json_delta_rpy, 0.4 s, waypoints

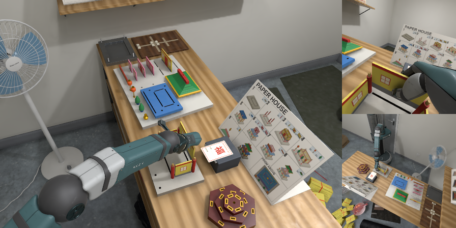R 648 -551 112, 42 10 -90, 25 -97 1, 3, tips 15 38 124, 23 55 125, 7 56 125. Base. Camera 26 -438 928, 70 -5 -72, -6 -100 1

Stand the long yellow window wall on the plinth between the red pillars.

{"arm": {"position": {"x": -0.6, "y": -0.4, "z": -38.9}, "rotation": {"roll": 0.0, "pitch": -0.2, "yaw": 0.0}, "grip": 0.00, "thumb": {"thumb_x": -0.1, "thumb_y": 2.0, "thumb_z": -0.6}, "index": {"index_x": -0.2, "index_y": -1.1, "index_z": -0.4}, "middle": {"middle_x": -0.1, "middle_y": -1.0, "middle_z": -0.4}}, "base": {"forward": -0.1, "left": 0.0, "turn_left": 0.0}}
